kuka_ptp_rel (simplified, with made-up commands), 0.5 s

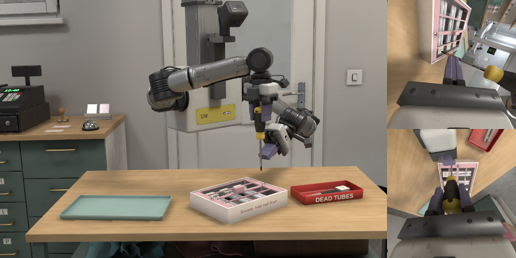R joints 104 31 -87 70 -81 104 -61, 625 -220 253, -1 1 -100, 98 21 0, 31. L joints 70 0 -63 67 -95 51 59, 616 -192 125, 15 -84 -52, 4 -52 86, 0. Torso joints 251. Base. Camera 1676 -1148 496, -82 53 -19, 55 84 -3

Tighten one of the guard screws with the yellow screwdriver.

R: PTP_REL {A1 -1.71, A2 -2.14, A3 -0.21, A4 -7.76, A5 -2.44, A6 -0.64, A7 -24.36}
R: GRIP(21.5)
L: PTP_REL {A1 2.74, A2 5.51, A3 -4.86, A4 9.76, A5 -5.19, A6 3.89, A7 -4.63}
L: GRIP(9.0)
